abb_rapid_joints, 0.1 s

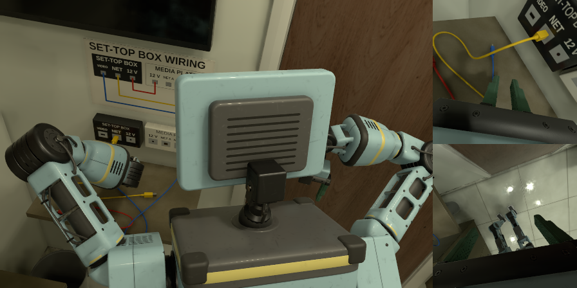R joints 153 54 -88 135 -55 96 -72, 311 -207 243, 1 0 -100, -42 -91 0, 110. L joints -14 146 23 124 44 -49 -41, 567 295 99, 70 18 -69, 44 -87 22, 23. Torso joints 375. Base. Camera -306 238 1010, 72 -22 -66, -19 -98 11
T_ROB_R: MoveAbsJ [153.3,54.3,-87.6,135.2,-54.9,96.5,-71.8], vmax, fine, tool0;
T_ROB_R: g_MoveTo 110.0;
T_ROB_L: MoveAbsJ [-14.2,146.3,22.9,124.2,44.3,-49.3,-40.6], vmax, fine, tool0;
T_ROB_L: g_MoveTo 22.8;
Set_torso [374.9];
Set_base [0.0,0.0,0.0];

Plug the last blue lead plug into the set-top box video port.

T_ROB_R: MoveAbsJ [153.1,54.4,-87.7,135.2,-55.1,96.3,-71.8], vmax, fine, tool0;
T_ROB_L: MoveAbsJ [-28.3,146.6,36.1,116.0,52.0,-69.2,-47.3], vmax, fine, tool0;
Set_torso [376.6];
